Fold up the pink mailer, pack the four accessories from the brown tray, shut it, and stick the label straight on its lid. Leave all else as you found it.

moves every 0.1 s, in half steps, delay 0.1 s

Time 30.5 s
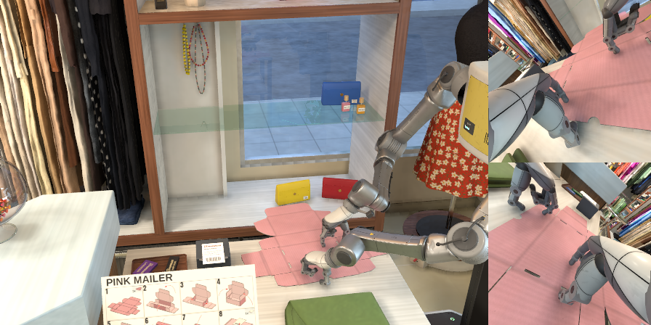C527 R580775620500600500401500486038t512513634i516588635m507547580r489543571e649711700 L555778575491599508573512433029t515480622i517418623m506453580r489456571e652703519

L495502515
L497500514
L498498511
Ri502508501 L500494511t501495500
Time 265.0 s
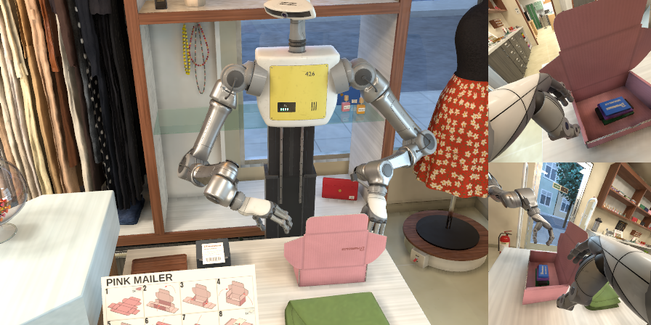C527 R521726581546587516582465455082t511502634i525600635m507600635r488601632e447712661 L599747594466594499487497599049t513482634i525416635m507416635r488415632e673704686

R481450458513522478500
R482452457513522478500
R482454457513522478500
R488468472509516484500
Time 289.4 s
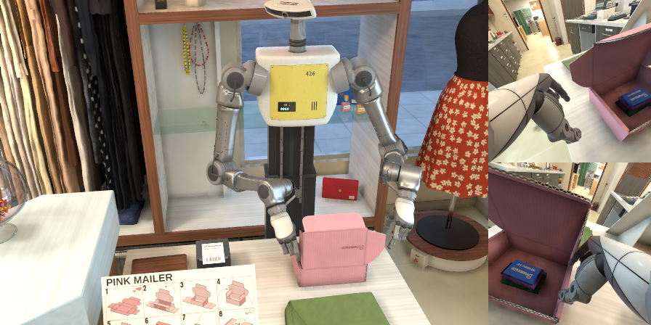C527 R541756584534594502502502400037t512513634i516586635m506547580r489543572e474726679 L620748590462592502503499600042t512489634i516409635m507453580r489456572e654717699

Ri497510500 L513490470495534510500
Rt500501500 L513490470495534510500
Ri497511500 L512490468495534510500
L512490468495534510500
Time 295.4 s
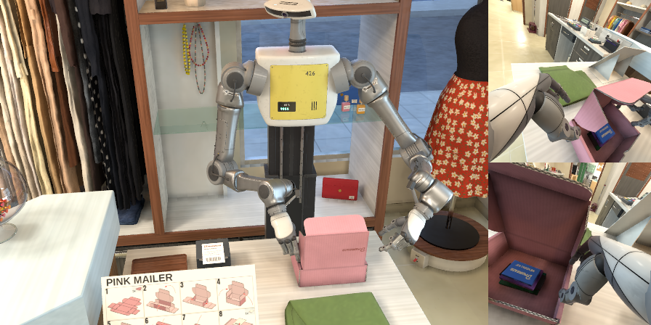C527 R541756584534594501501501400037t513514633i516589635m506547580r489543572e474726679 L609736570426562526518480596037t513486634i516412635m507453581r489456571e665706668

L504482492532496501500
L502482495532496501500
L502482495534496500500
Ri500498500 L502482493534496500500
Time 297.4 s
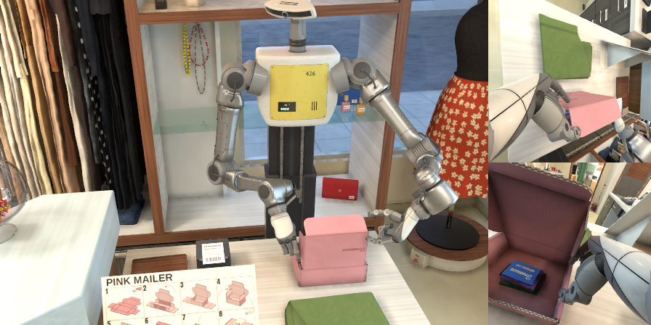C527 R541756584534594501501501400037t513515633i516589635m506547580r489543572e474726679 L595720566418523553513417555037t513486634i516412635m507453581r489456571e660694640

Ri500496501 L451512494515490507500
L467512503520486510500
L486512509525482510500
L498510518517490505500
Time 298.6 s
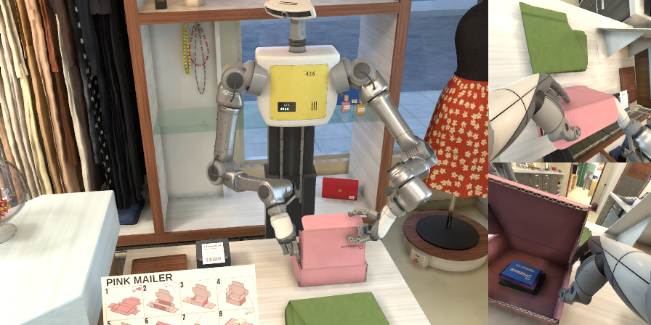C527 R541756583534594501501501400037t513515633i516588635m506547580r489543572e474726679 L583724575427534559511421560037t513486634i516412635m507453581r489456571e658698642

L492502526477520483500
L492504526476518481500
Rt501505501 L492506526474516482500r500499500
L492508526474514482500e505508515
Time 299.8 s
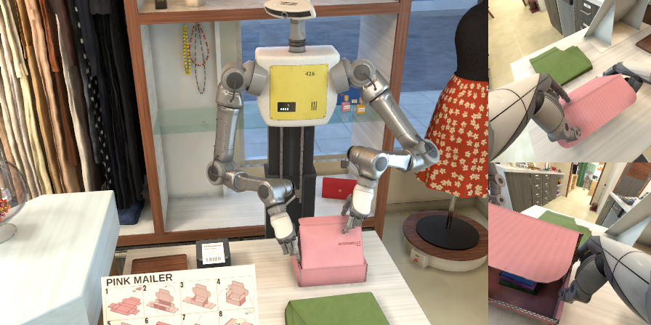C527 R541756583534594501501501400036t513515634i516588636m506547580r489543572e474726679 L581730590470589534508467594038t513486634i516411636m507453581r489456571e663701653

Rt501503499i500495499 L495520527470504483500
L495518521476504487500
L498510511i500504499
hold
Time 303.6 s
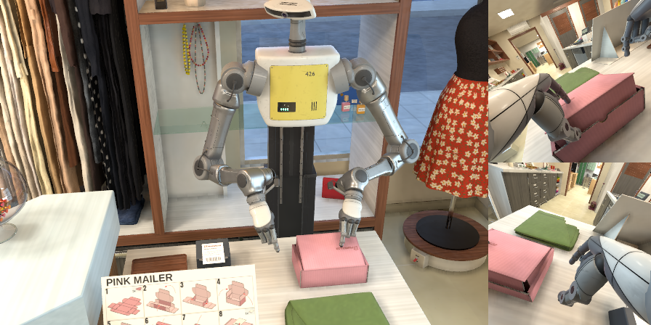C527 R523747588534594503501503400043t512510634i516591636m506547580r489543572e460723684 L581753596476594475509527596039t512489634i516415635m507453575r489455566e660714692

Li501505500
Lt500495500i500504500m500500499
L499502498512498498500t500498500i500502500
L497502499524498496500t500501500i500499500m500500501r500500501
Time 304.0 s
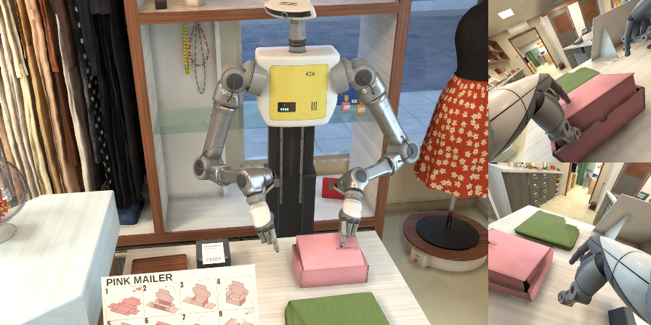C527 R523747588534594503501503400043t512510634i516591636m506547580r489543572e460723684 L581753596477594476509526596038t512488634i516415635m507453573r489455565e660714692

L493502498532500495500m500500501
L489502500534504494500i500498500
L485500499534504494500
L484498497534504494500
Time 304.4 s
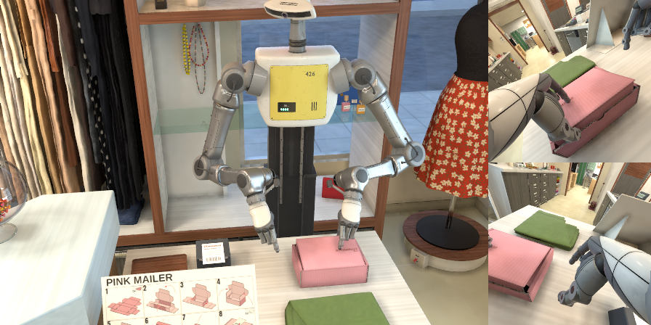C527 R523747588534594503501503400043t512510634i516591636m506547580r489543572e460723684 L579754596480598498510504599040t512489634i516413635m507453574r489455566e661712680

L483500489530502495500t500499500
L482504479524500496500t500498500
L484506478510500498500i501501500
L486508484494502500500t500498500e491502488
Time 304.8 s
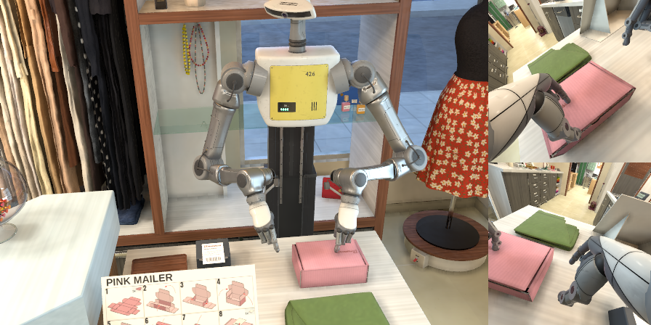C527 R523747588534594503501503400043t512510634i516591636m506547580r489543572e460723684 L576754593483597517510485598038t512488634i516415635m507453574r489455566e658710666

L488512491484502502500i500498500
L492514495480502503500i500496501
R501498502 L496514499478502504500
L499514503480502503500i500495501
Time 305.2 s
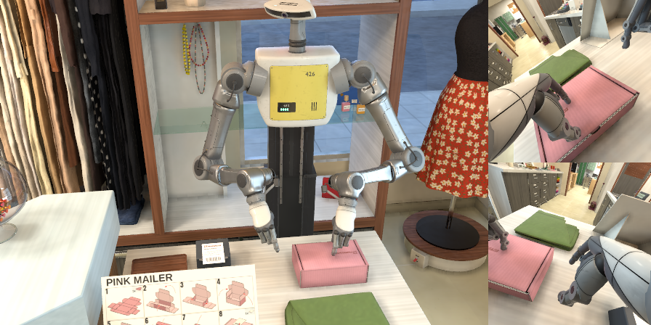C527 R523747588534594503501503400043t512510634i516591636m506547580r489543572e460723684 L573756591482598506512497599036t512487634i516416635m507453574r489455566e656712667

L499510504486502503500
Li500495500
Li500500499
Li500502499
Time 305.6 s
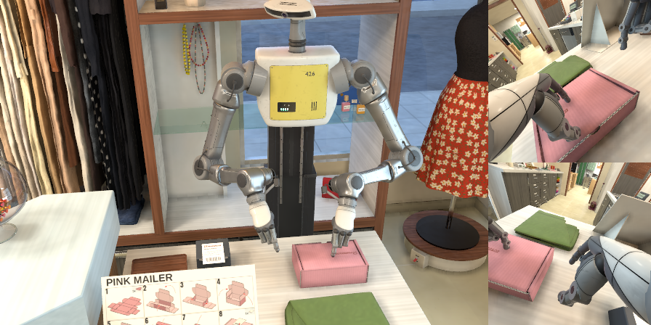C527 R523747588534594503501503400043t512510634i516591636m506547580r489543572e460723684 L573757591480598499513504599038t513486634i516411636m507453574r489455566e656713672

R498496501t500499500 L501506502i500501500m500500506r500501505
R499466503t500503500i500496500 L501472502t501496500i500503500
R501426502t501506500i500493500 L498428501t501493500i500506500r500501504
R499406498494500502500t501509500i500490500e493492456 L486404497492506503500t502491500i500509500e510482464
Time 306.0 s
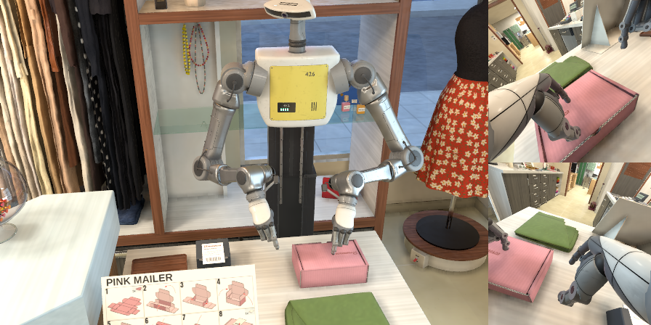C527 R523742588534594503501503400040t512511634i516589636m506547580r489543572e460723683 L573753591480598499513504599035t513485634i516414635m507453579r489456570e656713671

R495404493489502506500t501509500i500489500e493490451 L469408490489514506500t502492500i500511500e508478452
R493406488484502508500t501508500i500494500 L453434481488522509500t501492500i500504500
R491410480476502511500t501507500i500494499 L441464477485530512500t500499500i500504500
R488418479473504514500t499498500i500495499 L438482476483532512500t500498500
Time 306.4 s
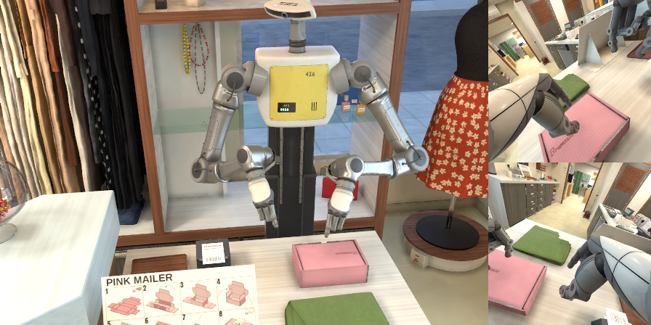C527 R522721585530595492500492400025t514522634i516578636m507547580r489543572e459721674 L565736587475597494525512596020t514475634i517424635m507453580r489457571e658709662

R488424479471504515500t500511498i502482496m500500498r500501498 L438490476482532515500
R488430479471504513500t500501500i500499500m500500501r500501500 L441492479482534515500t501488497i501512497m500500498r500499498
R487432477471504513500t500503500m500500501 L445492482482534515500t500499500i499501500m500500501r500500501
R487432477471504513500t500499501r500500501 L450490484482532515500t500495499i500504499m500500501r500500501
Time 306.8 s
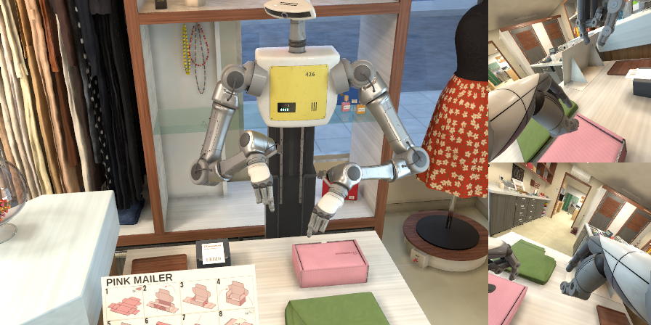C527 R518705579519594471498471404015t515527634i517569634m507547580r489544571e459720667 L551734581464593489546527584011t515469633i517431634m507453579r489456570e656707655

R489432476471504513500e492486467 L455490487484532514500t499504502i499494502
R489432476471506513500e490486467 L458490490484532514500i500497501
R487432477469506513500e493486469 L463488492484534514500
R487434477469504513500e492486471 L468488494484534514500t500501500
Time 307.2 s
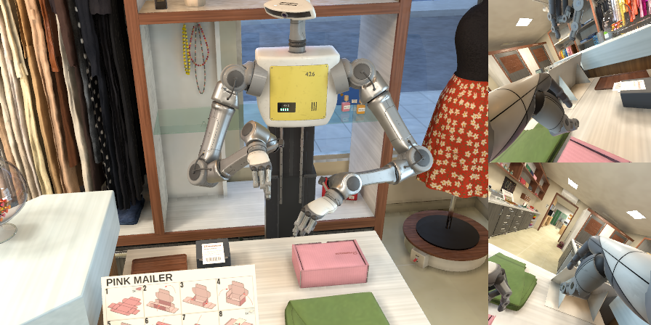C527 R515690572509586450499450413018t515527634i517574635m507547580r489544571e458717660 L540732578453587489562542567016t515472635i516427635m507453580r489457572e655703647

R487436477471504513500e492484471 L473486495484534514500
R493456486480502509500 L480484497484534514500
R499484496 L486482497486532514500
L493480498486534514500
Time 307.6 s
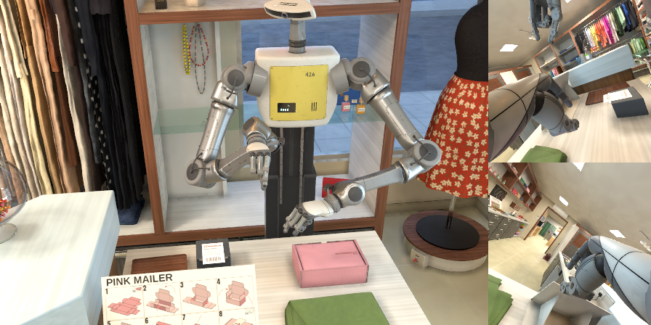C527 R513678567501577436502436423018t515527634i517574635m507547580r489544571e456714654 L534728577442581492571556543016t515472634i517427636m507453580r489457572e657692635

L499478498486534514500
L508474497486534514500
L514472497488534513500
L520468497488536513500e482426449
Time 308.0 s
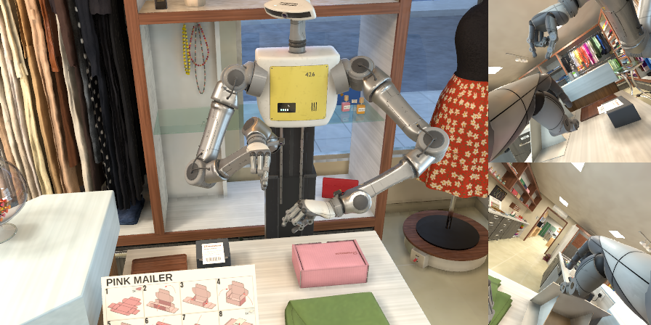C527 R513678567501576436502436424018t515527634i517574635m507547580r489544571e456714654 L534723576433574498572566518016t515472634i517427636m507453580r489457572e658674621

L527464499488536513500e478438457
L533462499488536513500e481442464
L542458498488536515500e480448469
L549452495490536514500e482454475
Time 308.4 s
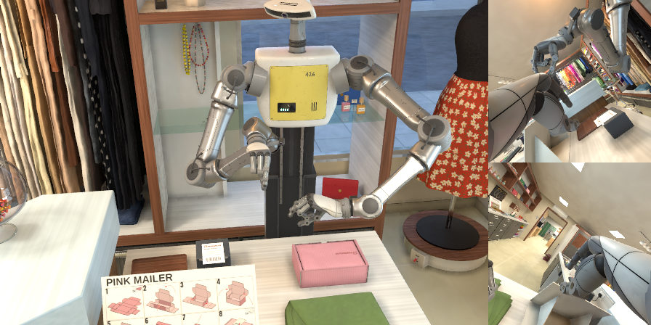C527 R513678567501577436502436424018t515527634i517574635m507547580r489544571e456714654 L540715576427567509567574493016t515472634i517427636m507453580r489457572e655660612

L555446493490536512500
L562440495490536512500
L568434494490538512500
L572430493491536512500
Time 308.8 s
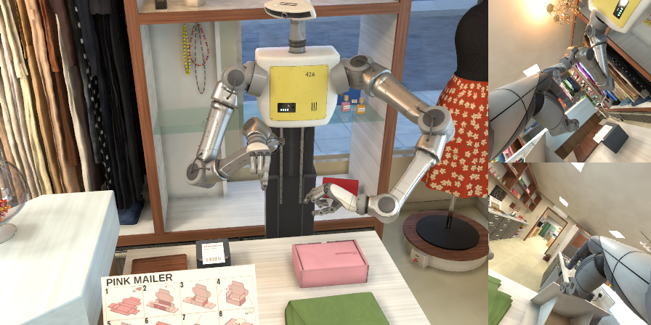C527 R513678567501577436502436423018t515527634i517574635m507547580r489544571e456714654 L553702574424561523554579470016t515472634i517427636m507453580r489457572e653651608

L574426492493534511500
L574426492493534511500
L572428493493534511500
R499498503 L548450498496524508500e481482488
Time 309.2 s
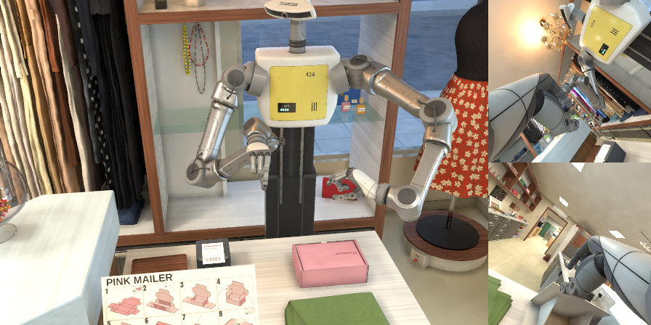C527 R513678567501577436502436423018t515527634i517574635m507547580r489544571e456714654 L569686573426557537538580453016t515472634i517427636m507453580r489457572e653643606

L520480501
hold
L499498504
hold
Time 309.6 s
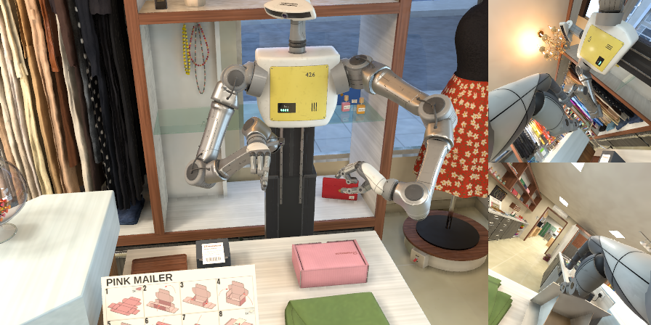C527 R513678567501577436502436423018t515527634i517574635m507547580r489544571e456714654 L573682572428555542532580450016t515472634i517427636m507453580r489457572e652640605

B500495498
B499484493
B497471488
B496459483
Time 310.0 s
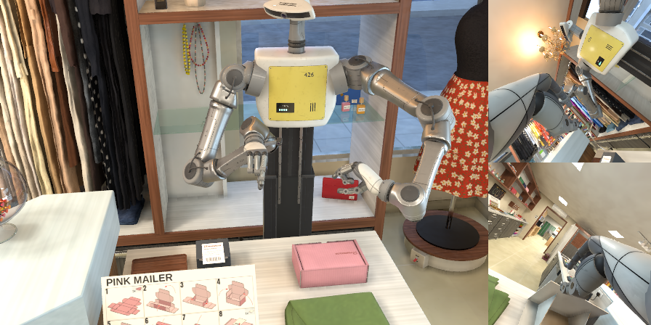C527 R508678568499577436501436423018t515527634i517574635m507547580r489544571e452714655 L569682572428555543531581450016t515472634i517427636m507453580r489457572e647640604

B496450479
B495443476
B495439474
B495439474
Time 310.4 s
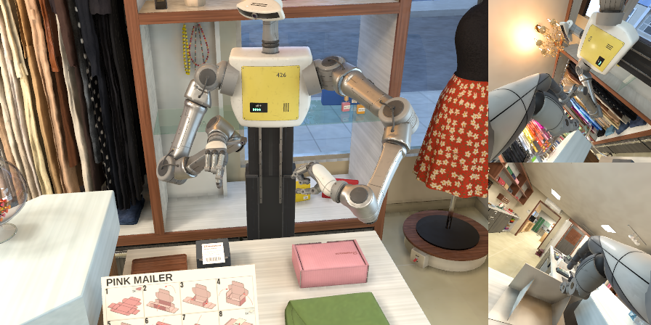C527 R473679573496577436495436424018t515527634i517574635m507547580r489544571e427714663 L533682574432555548528580448016t515472634i517427636m507453580r489457572e619640600

B495442476
B495447478
B496455481
B497466485
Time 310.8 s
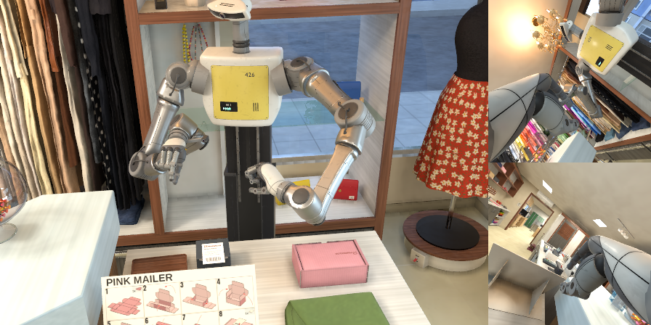C527 R438679581491577436490436424018t515527634i517574635m507547580r489544571e399714674 L499682577436555553525580446016t515472634i517427636m507453580r489457572e586640597

B498478490
hold
hold
hold
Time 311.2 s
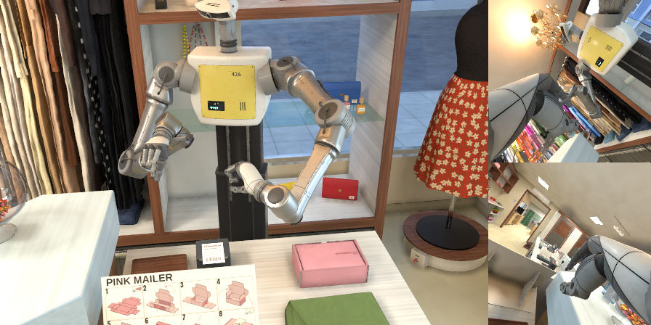C527 R427679584490577436488436424018t515527634i517574635m507547580r489544571e388714679 L488682579437555554523580445016t515472634i517427636m507453580r489457572e571640597

hold
hold
hold
hold
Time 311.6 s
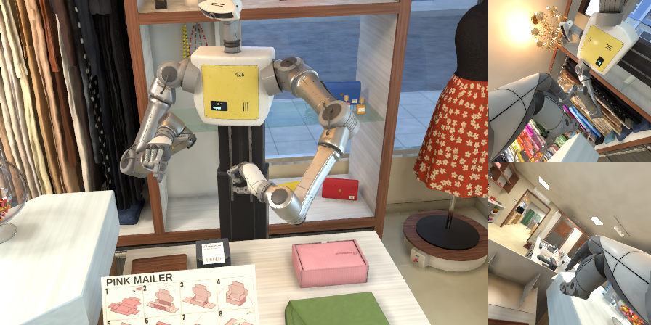C527 R429678584489577437488436424018t515527634i517574635m507547580r489544571e388714679 L489682579437555554523580445016t515472634i517427636m507453580r489457572e572640597

hold
hold
hold
hold
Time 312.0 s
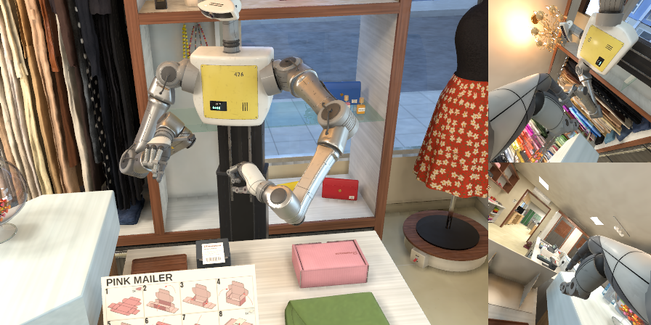C527 R429678584489577437488436424018t515527634i517574635m507547580r489544571e388714680 L489682579437555554523580445016t515472634i517427636m507453580r489457572e572640597

R499504503 L499502504
R499512503e499512498 L499512504e493518498
R499520504e499524496 L499522503e493530498
R501530502e500532494 L499530503e493538498
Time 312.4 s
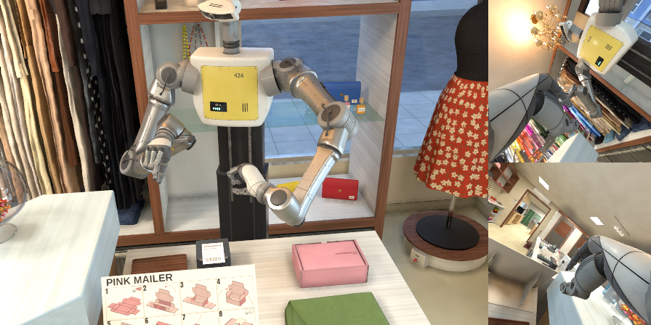C527 R428681584490577436488436424018t515527634i517574635m507547580r489544571e388715680 L489684579437555554523580445016t515472634i517427636m507453580r489457572e572641597

R500538500e499538498 L501536502e493542498
R501546502e499542504 L501544502e491550499
R499548504e501542508 L499548504e491552499
R499544504e499540504 L499544504e491548499
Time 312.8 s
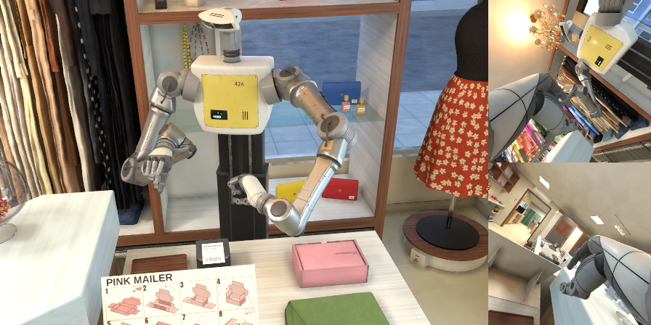C527 R429690584490577436488436424018t515527634i517574635m507547580r489544571e388723680 L489694579437555554523580445016t515472634i517427636m507453580r489457572e571650597

R499538503e499540498 L499538504e493546498
R499536503e501540496 L499536503e493544498
R501538502e499540496 L501540502e493546498
R501538502e499538496 L501538502e493544498
